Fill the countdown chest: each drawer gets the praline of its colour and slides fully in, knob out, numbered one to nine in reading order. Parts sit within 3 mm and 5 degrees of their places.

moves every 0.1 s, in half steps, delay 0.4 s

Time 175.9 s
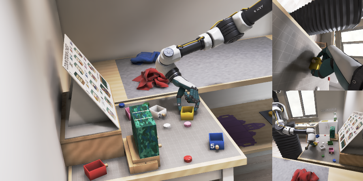C523 R533686621487583445597500477030t515514624i515574625m506544572r490540564l478539558e588618664

Rm500500497r500500497l500500498
hold
R502492499m500500497r500501497l500501498
R502484499
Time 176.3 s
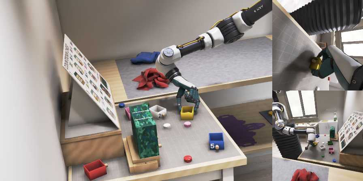C523 R533686621487583445597500477029t515515624i515574625m506544568r490540560l479539555e588618664

R503466497
R504446493m500501498r499501499l500501499
R503438480498506500500
R500442461498516500500
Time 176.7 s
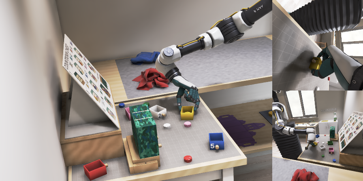C523 R533684621487583445597500477029t515515624i515574625m506544564r490541557l479540552e588617665

R497456439498524500500r500502499l500501499
R495472422498530501500
R493482414498534501500
R493486412498534501500
